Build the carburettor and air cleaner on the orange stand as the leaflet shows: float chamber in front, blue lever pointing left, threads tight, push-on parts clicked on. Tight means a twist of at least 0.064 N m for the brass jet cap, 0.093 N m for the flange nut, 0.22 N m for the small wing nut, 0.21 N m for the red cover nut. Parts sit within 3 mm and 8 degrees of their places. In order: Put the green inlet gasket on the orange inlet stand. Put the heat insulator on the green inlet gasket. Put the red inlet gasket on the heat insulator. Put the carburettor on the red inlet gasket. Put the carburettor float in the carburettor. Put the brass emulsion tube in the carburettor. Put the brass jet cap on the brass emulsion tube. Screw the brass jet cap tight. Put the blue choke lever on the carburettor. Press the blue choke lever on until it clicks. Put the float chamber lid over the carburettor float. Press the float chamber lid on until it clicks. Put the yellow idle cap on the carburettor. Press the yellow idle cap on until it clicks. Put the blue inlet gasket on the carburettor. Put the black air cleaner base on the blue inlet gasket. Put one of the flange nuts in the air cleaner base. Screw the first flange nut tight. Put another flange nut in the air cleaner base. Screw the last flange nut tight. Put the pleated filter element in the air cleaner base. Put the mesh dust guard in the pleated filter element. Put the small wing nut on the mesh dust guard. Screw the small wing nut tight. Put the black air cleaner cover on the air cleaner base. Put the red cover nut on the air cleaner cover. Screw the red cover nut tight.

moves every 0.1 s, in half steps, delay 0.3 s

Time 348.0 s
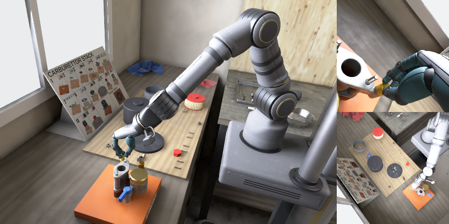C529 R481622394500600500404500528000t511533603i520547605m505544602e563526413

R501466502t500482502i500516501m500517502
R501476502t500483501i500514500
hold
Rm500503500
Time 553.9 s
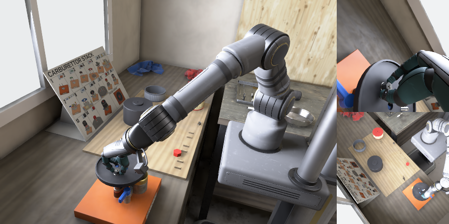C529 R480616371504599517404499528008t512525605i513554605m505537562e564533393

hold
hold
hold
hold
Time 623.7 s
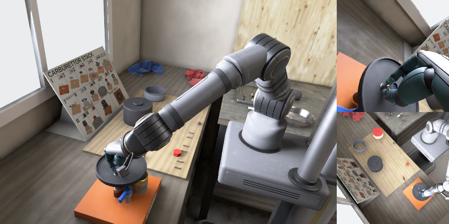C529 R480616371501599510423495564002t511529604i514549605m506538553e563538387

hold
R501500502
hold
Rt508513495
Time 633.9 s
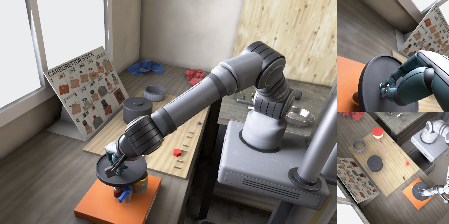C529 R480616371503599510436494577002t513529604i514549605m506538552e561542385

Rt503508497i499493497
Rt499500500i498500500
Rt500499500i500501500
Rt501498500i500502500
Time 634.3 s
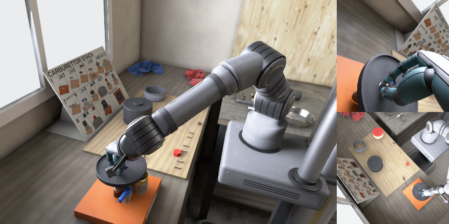C529 R480616371503599510436494577002t514529604i517549605m506538553e561541385

Rt502498500i500502500
Rt501497500i500503500
Rt501498500
Rt500498500i499502500m500499503
Rm500499506
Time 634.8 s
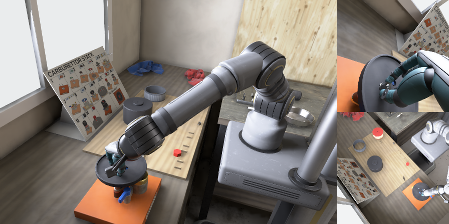C529 R480616371503600510436494577006t513526604i515552605m506538553e561541385

Rt499499500i498501500m500498506
Rm499500505
Rm499500504
hold
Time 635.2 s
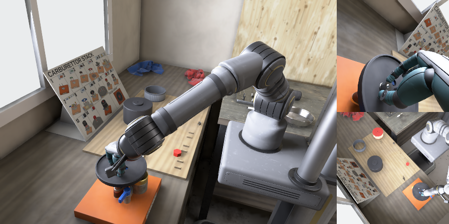C529 R480616371503600510436494577009t514524604i514554605m506537555e561541385

Rm500500502
hold
R500498500500490500500m500500501
R497498499500478500500
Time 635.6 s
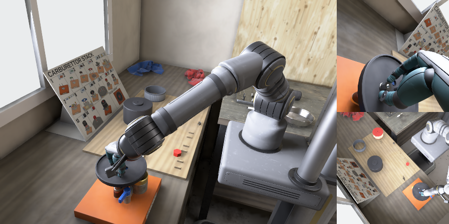C529 R480616371503600510436494577010t513524604i513555605m505536561e561541385

R497498499500466500500
R500498500500458500500
R501498502500454500500
R503498501500454500500
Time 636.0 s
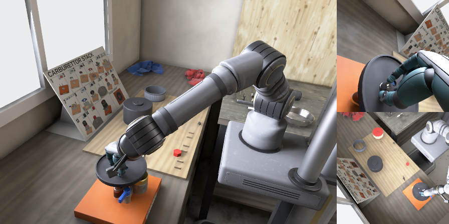C529 R480616371503599510434495575010t513524604i513555605m505536562e561541386

R501500502500464500500
R501500502
hold
hold
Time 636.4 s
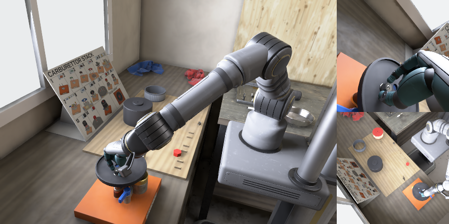C529 R480616371500599510418494557010t513524604i513555605m505536562e564536388

R501498502500498500500
hold
hold
hold
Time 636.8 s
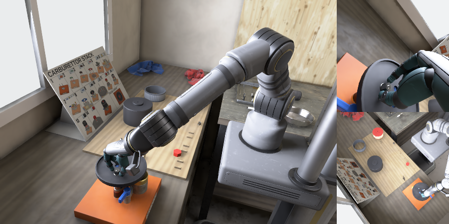C529 R480616371499599510413494549010t513524604i513555605m505536562e565534390

Rt500503500i500496500
Rt500504500i500495500
Ri500495500
Rt499504500i500496500
Rt500502500i500499500
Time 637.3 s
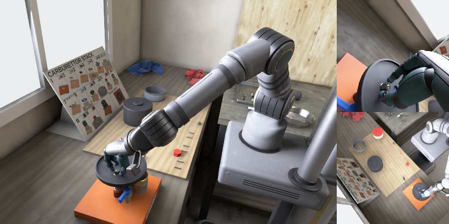C529 R480616371499599510413494549009t513524604i513554605m505536562e565534390

Rt500503499i501495498
Rt501506498i502491497m500500497
hold
Rt500507498
Rm500500497
hold
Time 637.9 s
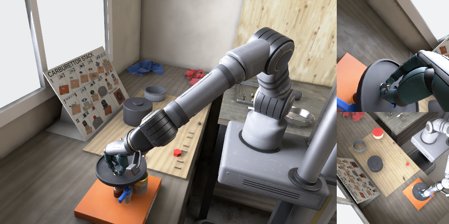C529 R480616371499599510413494549002t513528604i514550605m505537561e565534390

Rm500500497
hold
Rt501506498m500500497
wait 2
R499500503499512498500t501508498i501490497m500501498
R499500503499524498500t501509497i501489496
R499500503500534500500t501510497i501488496
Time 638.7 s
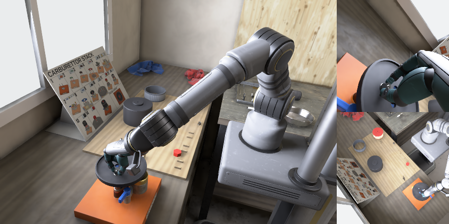C529 R480616371499599510413494549002t513528604i514550605m505537555e565534390

R499500503500536500500
R501498502498538501500
R501498502498538501500
R501498502500538500500
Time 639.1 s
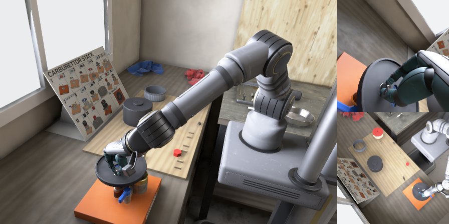C529 R480616371501599510418495557002t513528604i513549605m505538553e564536389

R501498502500534500500
R501500502500526500500t504511497
hold
hold
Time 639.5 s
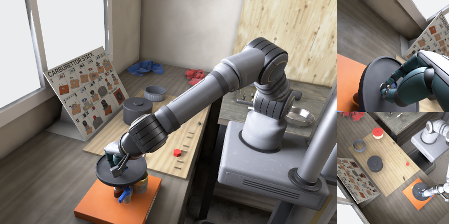C529 R480616371502600509431495572002t511528604i513549605m505538553e562540386

hold
hold
R501498502500506500500t506512496i502488496
R501498502500510500500
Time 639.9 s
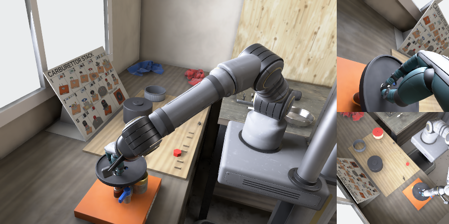C529 R480616371503600509439495579002t511529604i513549605m505538553e560543385

R501498502500514500500i502487495
R501500504500514500500t507513496
hold
hold
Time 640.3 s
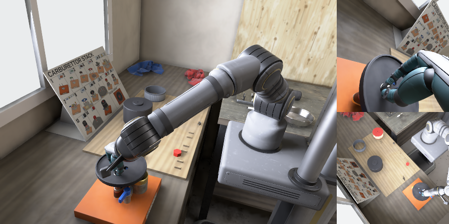C529 R480616371504600509442495581002t511529604i513549605m505538553e560543385

R501498502500504500500
hold
hold
hold
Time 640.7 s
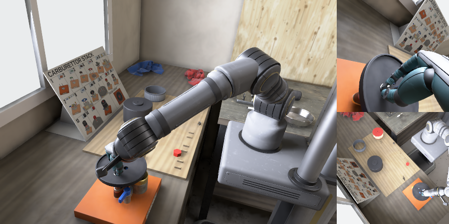C529 R480616371504600509446495584002t511528604i513549605m505538553e559545384

R501500502500504500500t508515495
R501500502500508500500t508516494i502486495
Rt509516494
hold
hold
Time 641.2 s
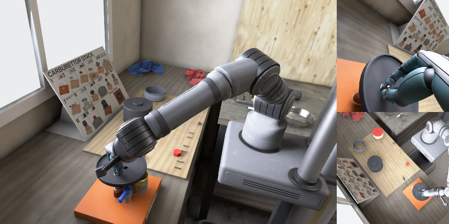C529 R480616371504600509447495585002t511528604i513549605m505538553e558545384

Rt500512496i502486494
R505498502t497509497
Rt494504498i503486494
Rt494501500i502489496
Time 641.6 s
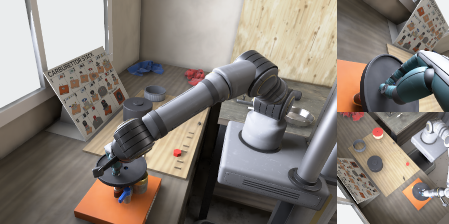C529 R479616371504600509449494586000t519533603i513548605m505538553e558546384

R502498499t493498501i501491497
R497498497t493497502i499493498
R494496496t494494502i500497498m500500502
R496494495t494487503i500506500m500500504
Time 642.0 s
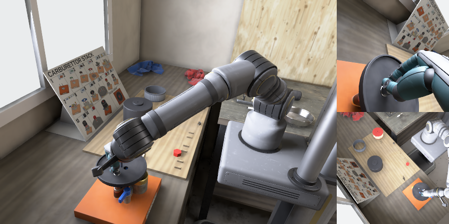C529 R479616371504600509450494586000t520541600i516545604m505538553e557546384

R497494497t495483504i499511501m500498507
R499494498t495484503i498512501m500499507
Rt496487502i499508501
R499496503t498495500i499503500
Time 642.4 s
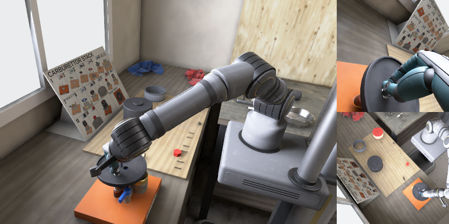C529 R478616371504600509450494586000t517537602i514545604m505537555e557548384

Rt500499500m500500501
Rt500502500
hold
hold
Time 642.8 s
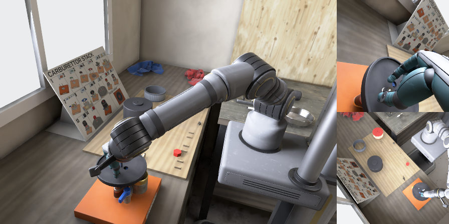C529 R478615370504600509450495586013t512521605i513556605m505536562e556548384

R501492502
R501484502
R501468502
R499452503
R499422503
R499398503
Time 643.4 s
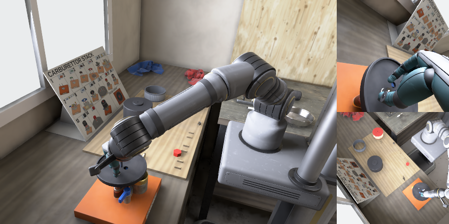C529 R478614371504600509450495586011t512523605i512556605m506536562e557548384

R501394502
R501408502
R501434504
R501456502
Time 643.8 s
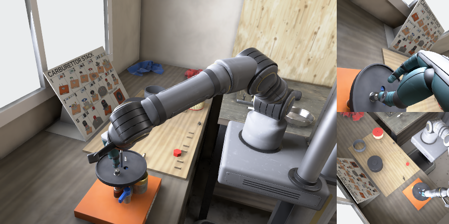C529 R478605370504600509450495586011t512523605i512556605m506536562e557545385

R501476502
hold
hold
hold
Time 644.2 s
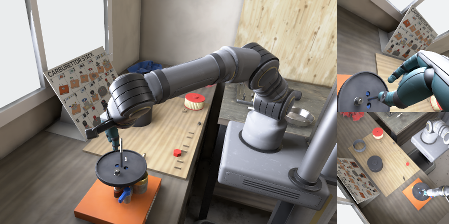C529 R478592371504600509450495586011t512523605i512556605m506536562e558543387

hold
R505484513498494501500
R510472526496488501500
R518470551495480504500
R525482576494474507500
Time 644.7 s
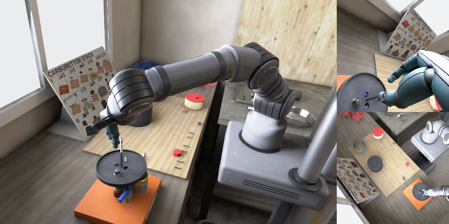C529 R478591370504600509450495586011t512523605i512556605m506536562e558543387

R525504597494468507500
R523524609491464506500
R521538614491462506500
R518546617490460506500
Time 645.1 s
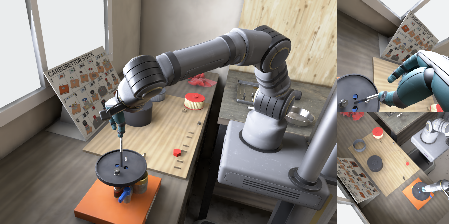C529 R480587378501600507441495581011t512523605i512556605m506536562e564534392

R518548617490460506500
R518548617489460504500
R522548616489462504500
R526548615489462504500
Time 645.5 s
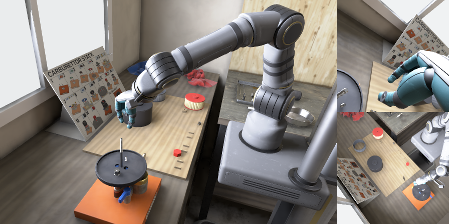C529 R483593395497600502426496567011t512523605i512556605m506536562e574522404

R532548614489462504500
R537548610488462503500
R537542595490466502500
R535532579492472501500
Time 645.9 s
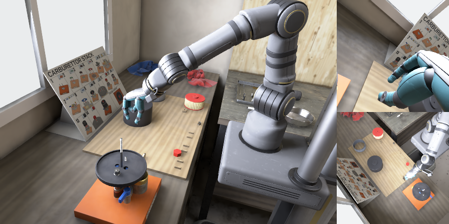C529 R486600413495600495414498550011t512523605i512556605m506536562e580518415

R533526567494478502500
R532524560496480501500
R534524560496480501500
R536522559496480500500
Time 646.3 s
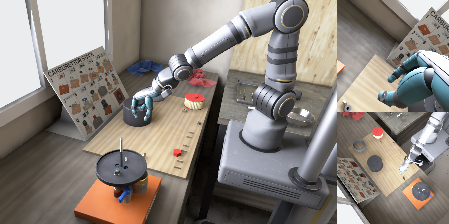C529 R492607426496599489406500534011t512523605i512556605m506536562e584516422

R538522558494480500500
R546524562494482500500
R555528569494484502500
R572534579497488503500
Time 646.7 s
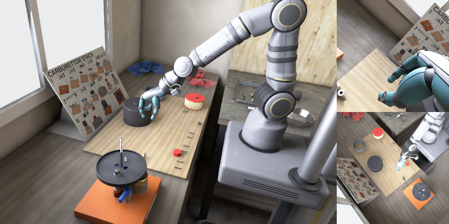C529 R498611435497599486403500525011t512523605i512556605m506536562e585516425

R586540589
R597542593
R604542595
R607542593
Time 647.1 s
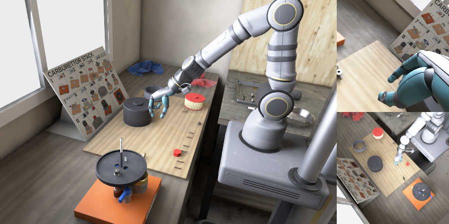C529 R507615446497598483401500517011t512523605i512556605m506536562e586516428

R610542590
R612542589e490508545
R612544589e486512553
R610544590
